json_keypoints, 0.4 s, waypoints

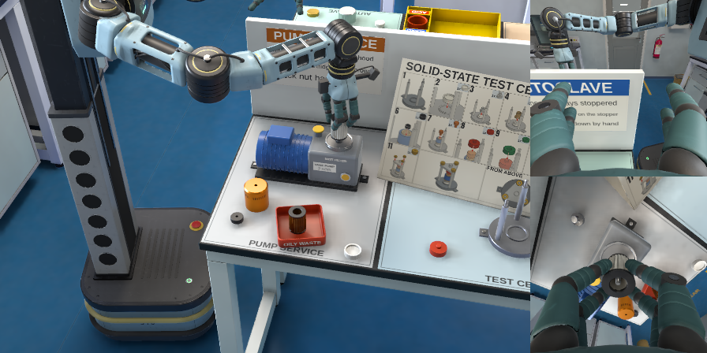R 593 -251 980, -1 -1 -100, 33 -94 0, 14, tips 19 -15 130, 19 16 130, -19 15 130, -19 -16 130. L 441 110 1094, -22 -97 -11, -98 22 -1, 112, tips 19 66 131, 19 -66 131, -19 -66 131, -19 66 131. Base. Camera 503 -1634 2050, -5 74 -67, 100 3 -5
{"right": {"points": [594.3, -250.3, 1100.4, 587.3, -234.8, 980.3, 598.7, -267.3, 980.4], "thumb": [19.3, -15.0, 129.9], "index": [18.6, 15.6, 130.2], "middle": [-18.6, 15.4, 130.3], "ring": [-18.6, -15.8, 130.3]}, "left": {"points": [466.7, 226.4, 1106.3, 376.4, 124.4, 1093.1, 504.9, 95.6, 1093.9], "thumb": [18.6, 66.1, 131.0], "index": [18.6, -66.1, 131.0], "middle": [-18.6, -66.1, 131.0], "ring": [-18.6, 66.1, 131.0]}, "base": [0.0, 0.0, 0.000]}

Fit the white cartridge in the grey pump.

{"right": {"points": [593.2, -250.5, 1074.9, 589.5, -240.6, 954.9, 596.3, -260.0, 954.9], "thumb": [18.7, 3.6, 121.3], "index": [19.6, -14.4, 114.1], "middle": [-17.6, -14.5, 114.3], "ring": [-18.1, 13.7, 113.8]}, "left": {"points": [466.2, 226.8, 1106.5, 375.8, 124.8, 1093.2, 504.3, 95.9, 1094.1]}, "base": [-0.1, 0.0, 0.000]}
